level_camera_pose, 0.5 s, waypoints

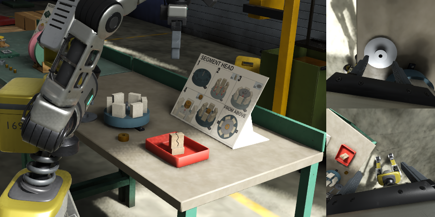R 46 312 1344, 0 100 0, -5 0 -100, 110. L -310 731 2072, 0 100 0, 85 0 53, 66. Base. Camera 798, 1 34 94, 100 -4 0
R511578586500600500495500400110 L422683768500600500585500553066 B500500500

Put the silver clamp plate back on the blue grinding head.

L422694768
